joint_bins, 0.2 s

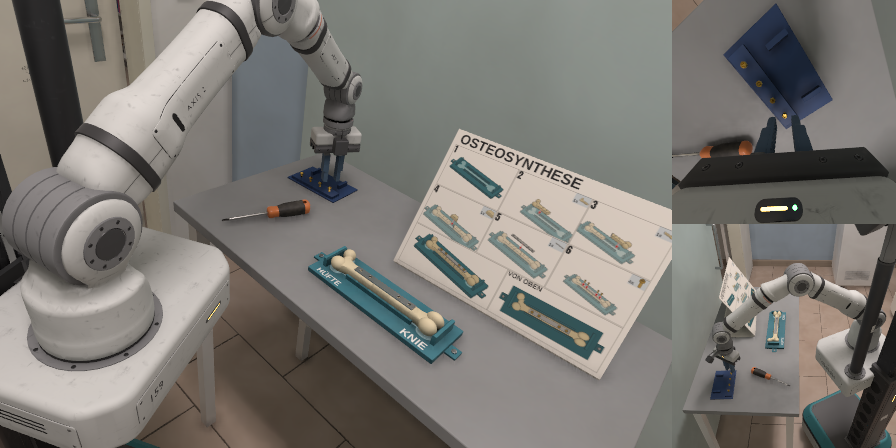R joints -76 50 78 0 52 -48, 220 625 57, 0 0 -100, 83 56 0, 21. Torso joints 544. Base. Camera 433 -363 596, -15 82 -56, 96 26 12

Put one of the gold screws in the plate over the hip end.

128 131 130 128 123 128 48 128 128 128 128
